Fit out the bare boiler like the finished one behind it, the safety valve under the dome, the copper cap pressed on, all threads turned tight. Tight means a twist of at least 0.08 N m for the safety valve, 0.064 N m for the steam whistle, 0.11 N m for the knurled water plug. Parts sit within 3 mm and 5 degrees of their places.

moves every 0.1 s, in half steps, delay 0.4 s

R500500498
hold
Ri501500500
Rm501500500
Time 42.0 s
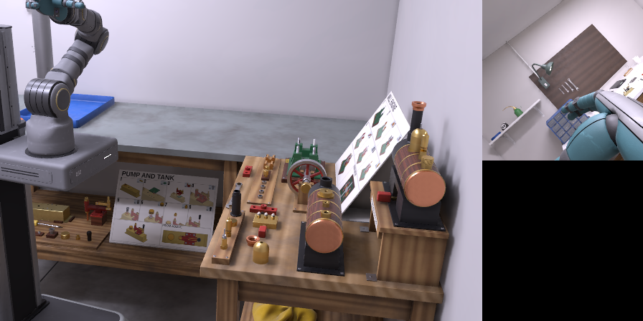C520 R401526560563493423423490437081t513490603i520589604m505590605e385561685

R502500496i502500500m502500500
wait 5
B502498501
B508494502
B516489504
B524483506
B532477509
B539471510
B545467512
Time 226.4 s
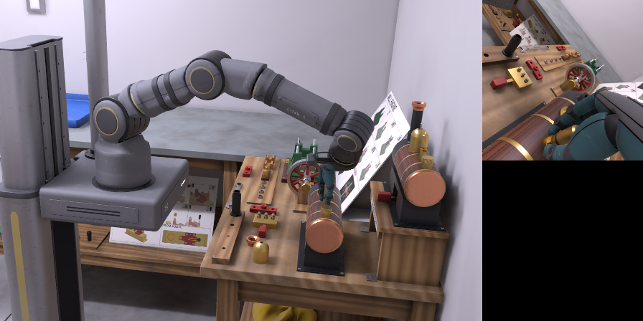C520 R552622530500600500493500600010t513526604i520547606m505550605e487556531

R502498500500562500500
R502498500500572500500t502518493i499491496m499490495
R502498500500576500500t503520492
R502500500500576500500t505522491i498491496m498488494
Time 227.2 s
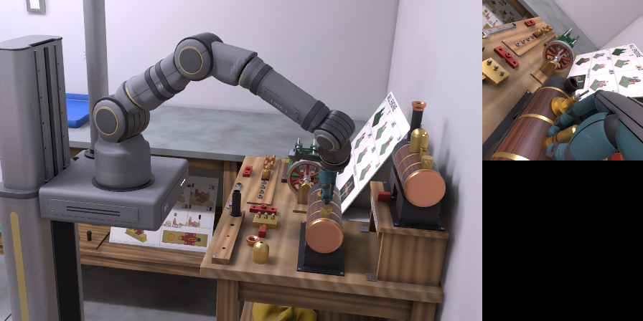C520 R552622530500600500534500594005t510529604i520545604m506549605e480546533

R508498501498576500500t508521491i497491496m503494497
R508498501500576500500
R508498501500576500500
R510498501500576500500t509520491i496489495m502488495
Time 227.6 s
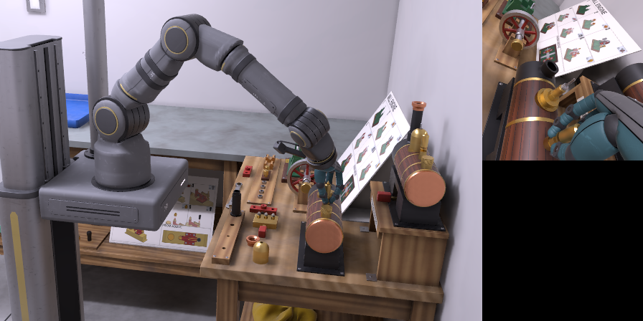C520 R552622530500600501572500569000t507532602i520544604m501543603e473537537

R510498499500562498500
R508500501500538498500
hold
hold
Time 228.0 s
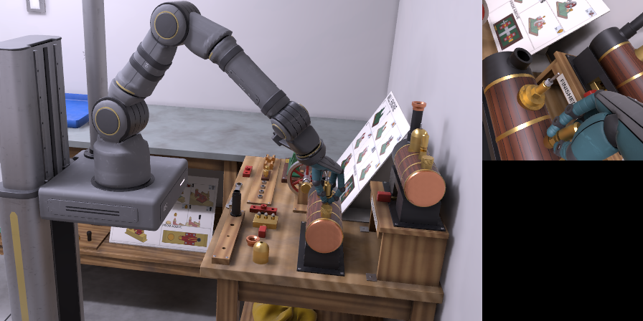C520 R551622530499600500595500530000t505535602i522545604m503547604e468532543

hold
Ri495489495
Rt509512495i496494497m498495496
Rt508496501i498504500m499505500
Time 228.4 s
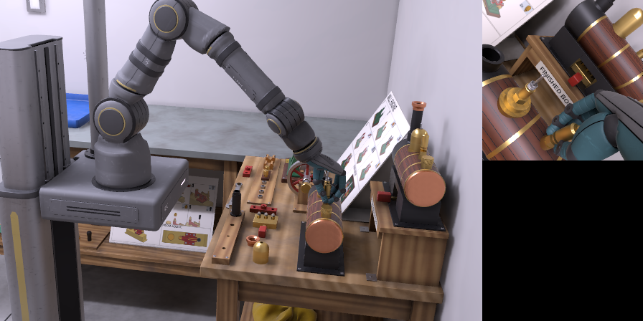C520 R552622530501600500600499502000t506535602i522545605m506545604e466530548

Rt507486503i498512501m500513501
Rt508484502i499514500m500514501
R502500504t508485502i499511500
Rt503493500i500505500m500504500
Rt500499500i500501500
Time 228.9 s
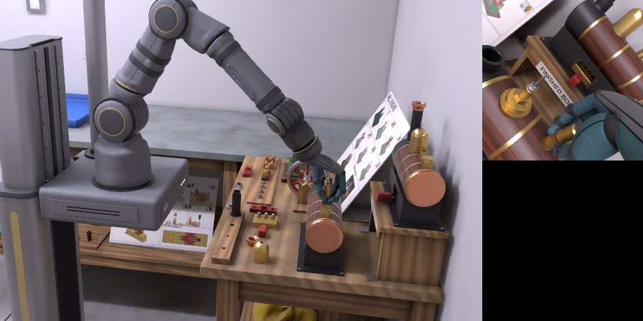C520 R552622530501600500600499502004t505532602i521548605m505548604e466530548

Ri500499500
hold
hold
Rt500501500
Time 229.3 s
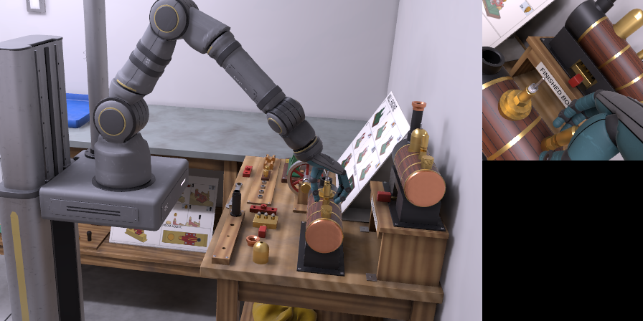C520 R553622530500600500600500502030t513518604i520560605m505560605e466530548

hold
R498502498
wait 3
R500478500t500497500i500504500m500503500
R500458500t500492500i500508500m500508500
R500438500m500507500
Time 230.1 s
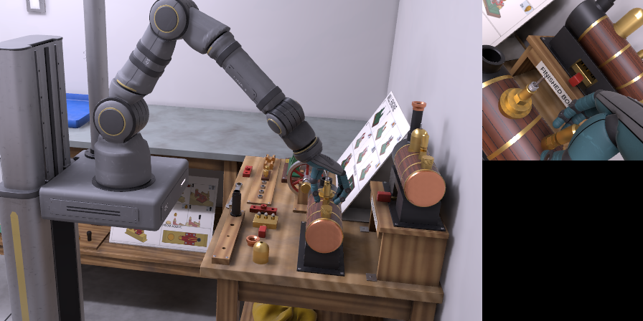C520 R552622530500600500600500502028t513519604i520560605m505560605e466530548

R498438500500496502500
R488450503500472502500
R475470505500444502500
R463498508502416500500
R457522509502402500500e520516466
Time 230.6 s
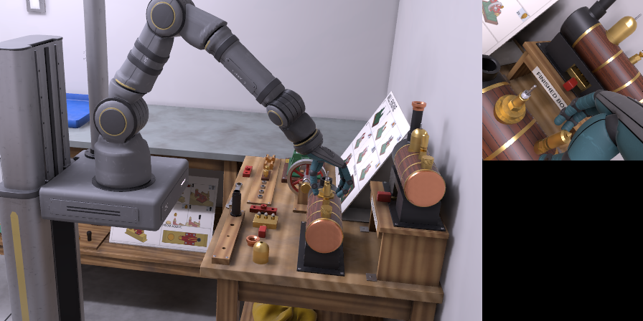C520 R552616530500600500600500502040t513513604i520566605m505566605e464528550

R451542511502394500500e534524465
R448548513502392498500
R440554514502392500500
R434558515502394500500
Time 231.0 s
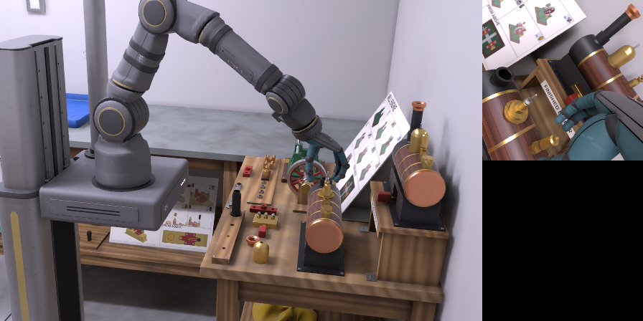C520 R549610531499600499596501529044t513511604i520567605m505568605e461527548

R424568516500394500500
R415576519500396500500
R407582522500406500500
R407580522500420502500
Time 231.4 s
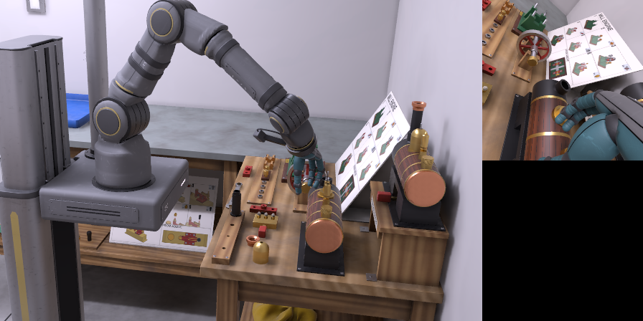C520 R539618534500600500558500581044t513511604i520567605m505568605e467532541

R422568518500444500500
R440550514500464500500
R467528507500484500500
hold
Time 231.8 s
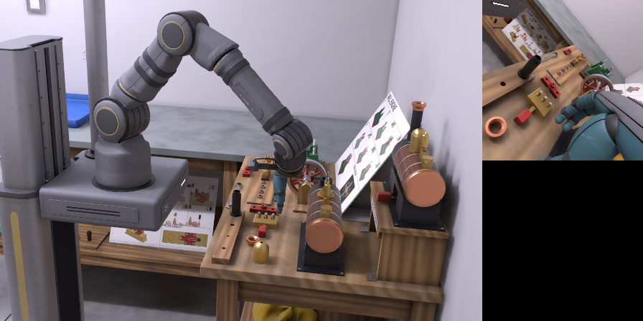C520 R525631537500600500498500600044t513511604i520567605m505568605e472537538

R498502500
hold
hold
R502518500
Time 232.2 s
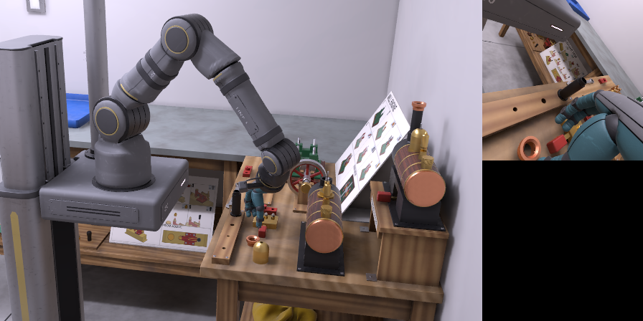C520 R513641540501600500471500596044t513511604i520567605m505568605e474538537

R502536500
R502552500
R502552500
R500544500e525526497
R500534500
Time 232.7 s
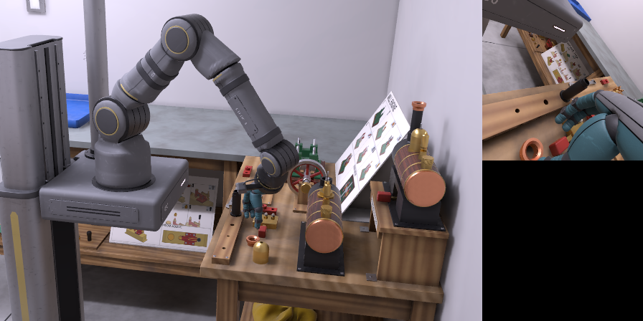C520 R513642540500600500471500596044t513511604i520567605m505568605e474538537

R498520500
hold
R500502498
hold
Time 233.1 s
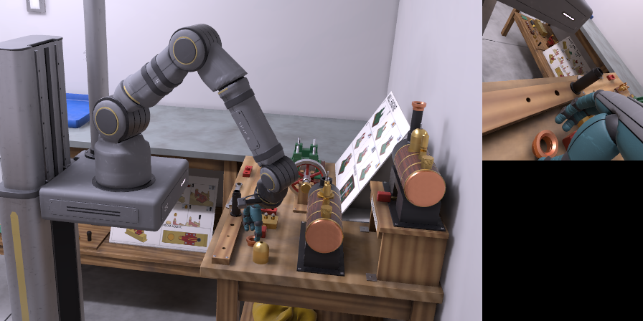C520 R513651540500600500471500596044t513511604i520567605m505568605e479543535

hold
Rt500503500i500497500m500497500
Rt500505500i500495500m500495500
Rt500505500i500495500m500495500
Rt500505500i500495500m500495500
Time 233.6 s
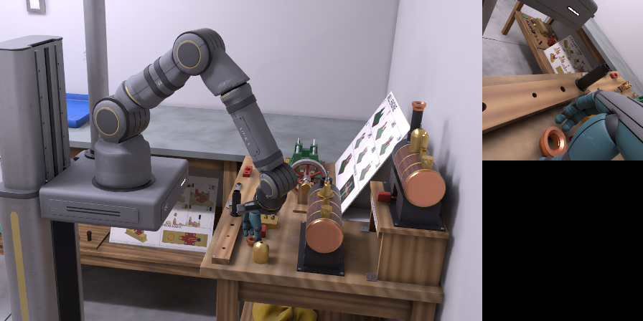C520 R513654540500600500471500596044t513511604i520567605m505568605e480545535

Rt500504500i500495500m500495500
Rt500504500i500495500m500495500
Rt500504500i500495500m500495500
Rt500499500i500498500m500501500
Rt500504499m500499499
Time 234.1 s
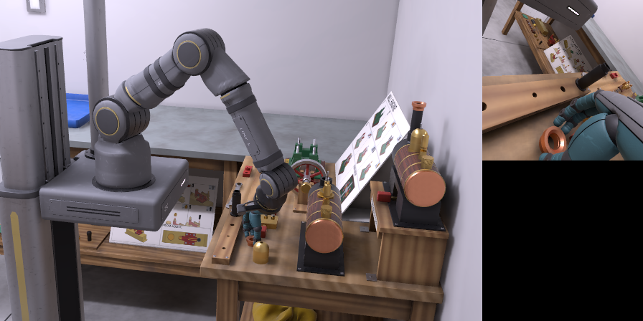C520 R513654540500600500471500596033t513516604i520562605m505562605e480545535

R500500500t500509498i499498499m500497498
Rt501510498i499497499m500495499
Rt501510498i499496499
hold
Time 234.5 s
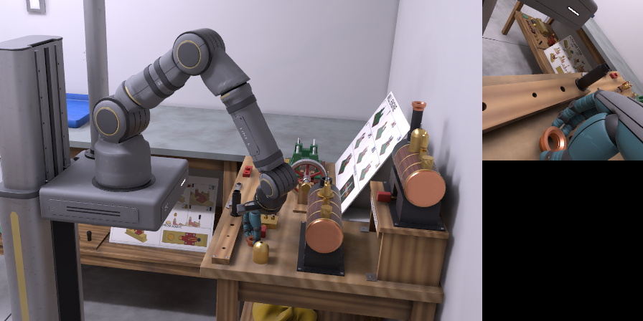C520 R513654540500600500471500596028t513518605i520558605m505558605e480545535

Ri500495499
hold
hold
R500480500
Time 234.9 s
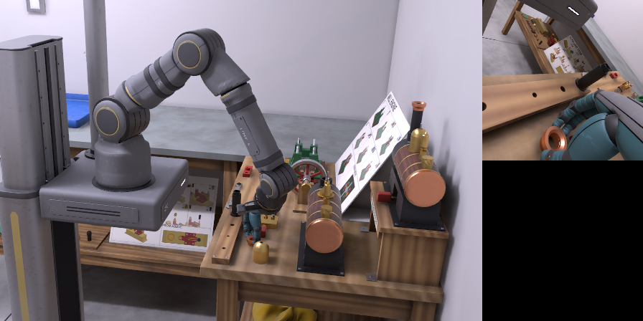C520 R513654540500600500471500596026t513519604i520558605m506558605e480545535

R500460500
R500440502
R497432508500504500500
R488424533500518500500
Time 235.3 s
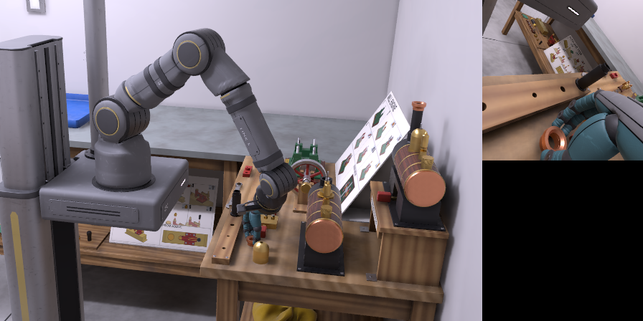C520 R513654540500600500471500596026t513519604i520557605m506558605e480545535

R477418564500536500500
R467420597500552500500
R462430615500564500500
R459448618502566500500
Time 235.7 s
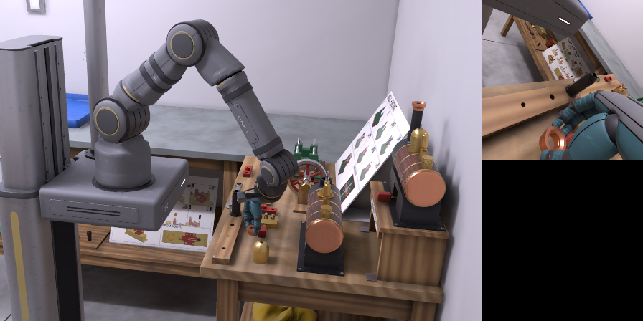C520 R513645541500600500471500596026t513519604i520557605m506558605e476540537

R462466609502562500500
R472496577502544502500
R483518544502528502500
R494522517
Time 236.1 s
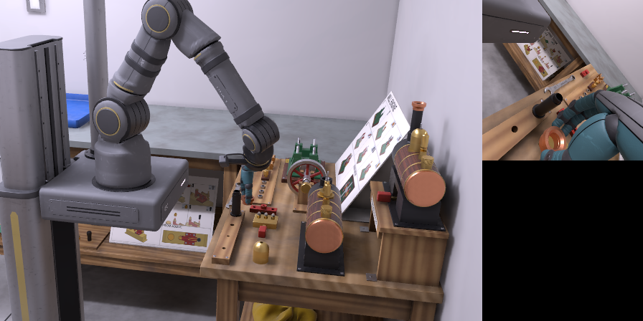C520 R508631555501600499499501600026t513519604i520557605m506558605e460527546

hold
hold
hold
hold
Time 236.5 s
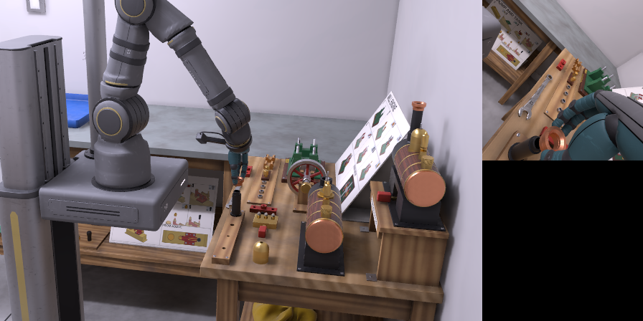C520 R502629571500600499529501596026t513519604i520557605m506558605e447523553

hold
hold
R504498498
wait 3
R498508498500500496500
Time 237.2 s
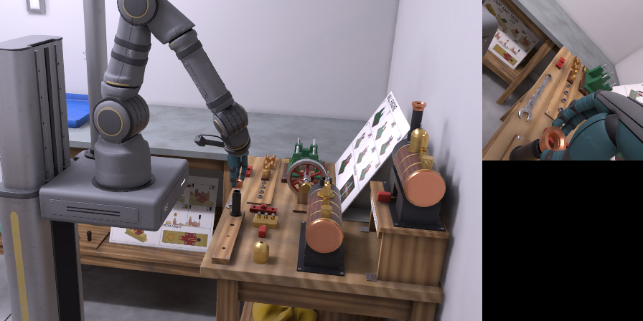C520 R502630572500600500531500595026t513519604i520557605m506558605e448523553

R496514498499500492500i499496499m499495498
R496516498
R498514498498500496500
R500512498
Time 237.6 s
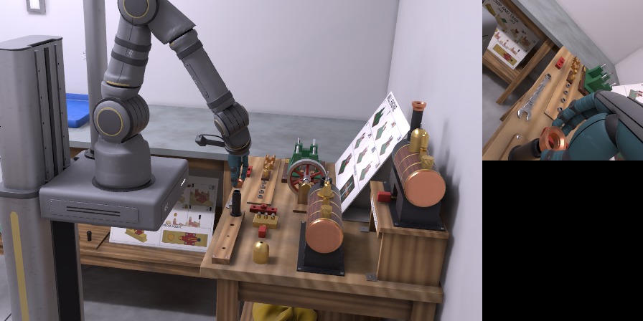C520 R503630572500600500531500595026t513519604i520557605m506558605e449523553

R500510498
R500510500
R502508500
R502506500
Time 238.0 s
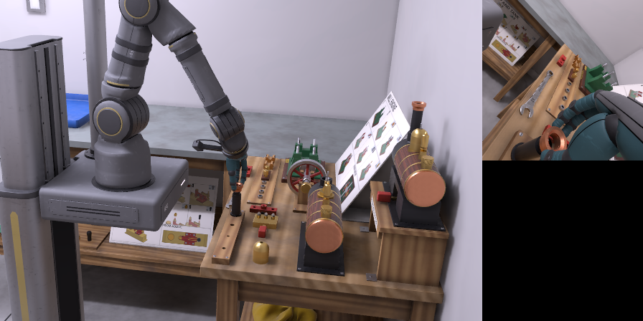C520 R502633571504600499531500595026t513519604i520557605m505558605e449523552

R502502498
hold
R500500498
hold
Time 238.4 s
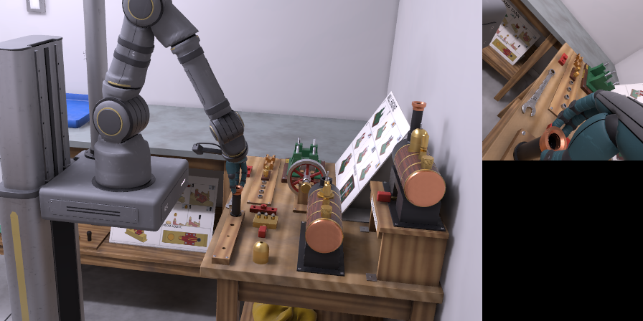C520 R502635572504600499531500595026t513519604i520557605m505558605e451524552

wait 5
Rt500504499i500498499m500498499
Rt500501500i500499500m500499500
Rt500499500i500501500m500501500
Rt500499500i500502500m500502500
Rt500498500i500503500m500503500
Rt500497500i500503500m500503500
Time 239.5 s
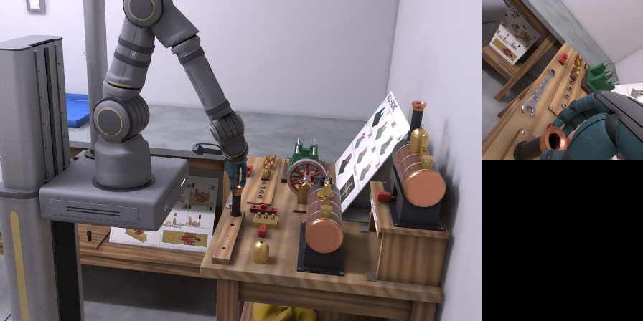C520 R502635571504600499531500595026t513519604i520557605m505558605e452524552

R500500500t500492500i500508500m500508500
Rt500494500i500508500
hold
R500500498
hold
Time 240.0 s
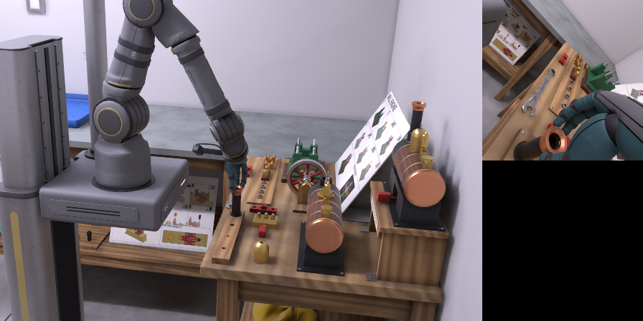C520 R502635571504600499531500595034t513516604i520561605m505562605e452524552

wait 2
Rm501501500
R500496500
R500494498
R500486498
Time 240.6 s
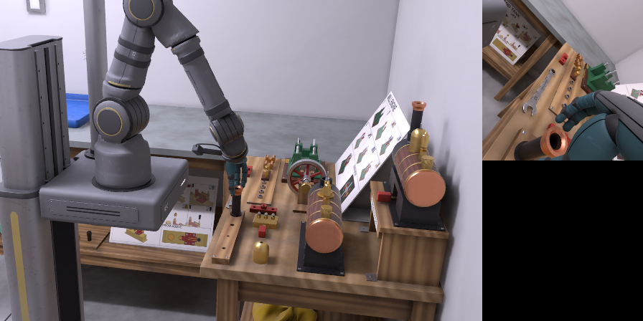C520 R502635571504600499531500595045t513510604i520568605m505568605e452524552

R500478498
R502468500
R500464500
R502468500
R500482498
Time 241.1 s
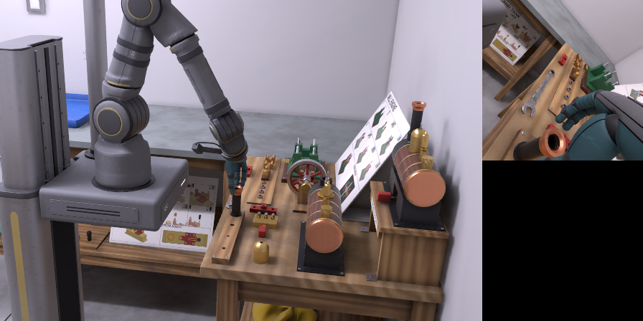C520 R502634571504600499531500595046t513510604i520568605m506569605e451523552

hold
hold
hold
hold
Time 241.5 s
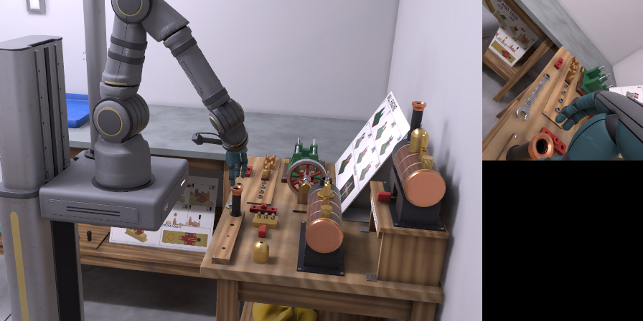C520 R502628572504600499531500595046t513510604i520568605m506569605e445522554

Rt513507501i500509500m500503501
Rt534523495i501525496m500516502
Rt544542482i502542484m499537497
Rt531555467i502539479m498549484
Rt498558461i501522486m498540480
Rt488539472i500509492
